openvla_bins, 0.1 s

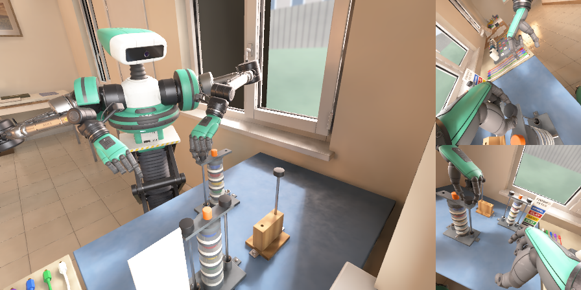R -272 80 710, 29 76 58, 67 26 -69, 49, tips 15 3 124, 15 90 125, 6 44 75, -10 40 66, -22 39 59. L -54 35 740, 4 91 41, 63 -34 70, 14, tips 16 -27 124, 16 -67 126, 7 -44 63, -10 -41 57, -22 -41 51. Base. Camera 583, -5 -91 -41

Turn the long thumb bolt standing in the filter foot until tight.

128 128 128 128 128 128 129 128 128 128 128 128 128 128 128 128 128 128 128 128 128 128 128 129 128 130 161 144 0 128 128 128 128 128 128 128 128 128 127 127 127 128 127 127 128 128 128
